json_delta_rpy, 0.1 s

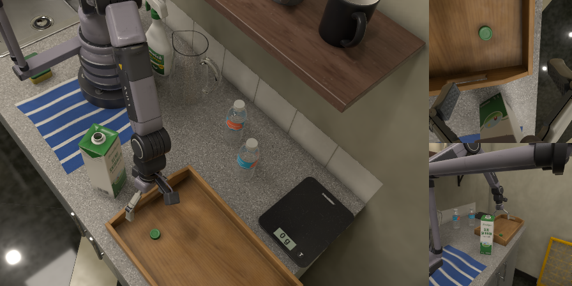R 462 -204 154, 10 -19 -98, 18 -96 20, 92. Camera 815 -408 1031, -36 41 -83, 66 75 8

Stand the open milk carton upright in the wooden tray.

{"arm": {"position": {"x": -9.6, "y": -0.1, "z": 15.7}, "rotation": {"roll": -0.6, "pitch": -2.9, "yaw": -7.0}}}
